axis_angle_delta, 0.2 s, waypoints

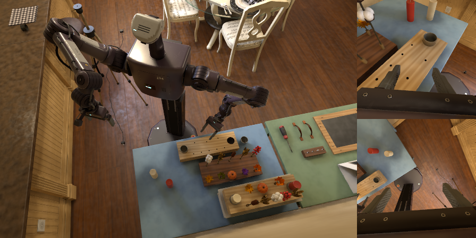R 403 -184 576, 0 0 -100, 0 -100 0, 110. L 147 314 139, 66 -39 -64, -51 -86 0, 68. Base. Camera 739 324 1486, -43 -15 -89, -27 96 -3

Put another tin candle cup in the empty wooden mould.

right position: -0.1 0.0 0.0; rotation: 0.38 -0.93 -0.04 0.1
left position: 0.0 0.0 0.0
base: -0.7 1.4 6.8
